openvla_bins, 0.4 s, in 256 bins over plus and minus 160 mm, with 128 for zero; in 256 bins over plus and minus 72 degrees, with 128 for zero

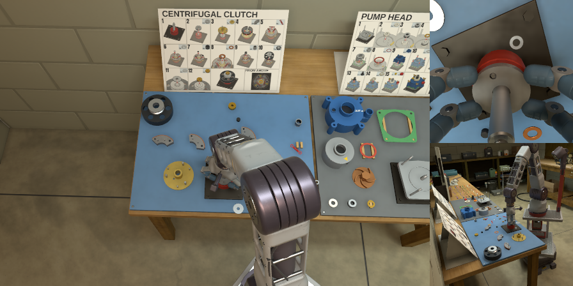R 30 110 1216, 0 41 91, -92 -35 15, 39, tips 19 -28 131, 18 27 130, -18 27 130, -18 -27 130. Base. Camera 1199, 0 -40 -92

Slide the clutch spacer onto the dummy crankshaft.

128 129 131 128 128 128 86 128 120 131 128 139 132 128 138 132 128 118 132 128 128 128
